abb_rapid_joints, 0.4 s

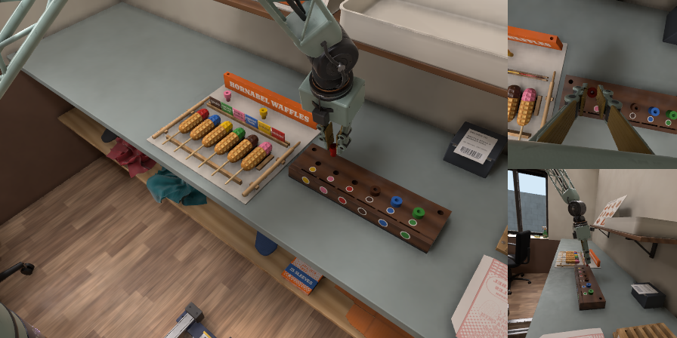R joints 17 49 95 18 23 -36, 922 -224 903, 28 4 -96, 7 -100 -2, 23. Torso joints 154. Camera 252 -576 1622, 48 47 -74, 65 -76 -7
MoveAbsJ [16.6,48.5,95.0,17.9,22.6,-36.0], vmax, fine, tool0;
g_MoveTo 22.9;
Set_torso [154.4];

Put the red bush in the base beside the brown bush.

MoveAbsJ [21.1,49.3,94.5,15.9,22.2,-33.6], vmax, fine, tool0;
g_MoveTo 0.2;
